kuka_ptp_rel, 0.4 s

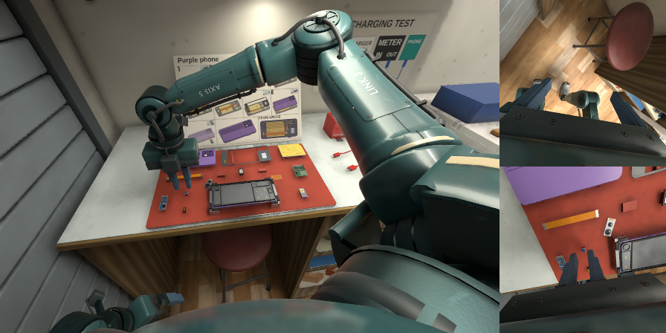R joints 109 28 -118 93 -73 71 -94, 486 -125 914, -1 0 -100, -47 -88 0, 19. L joints 6 24 -42 113 -147 80 -130, 325 54 689, 10 -38 -92, 4 -92 38, 110. Torso joints 356. Base. Head -37 42. Camera 97 -50 1291, 60 -45 -67, -60 -80 0

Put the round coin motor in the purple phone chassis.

R: PTP_REL {A1 -2.12, A2 0.32, A3 -0.83, A4 0.28, A5 -2.07, A6 -2.40, A7 0.40}
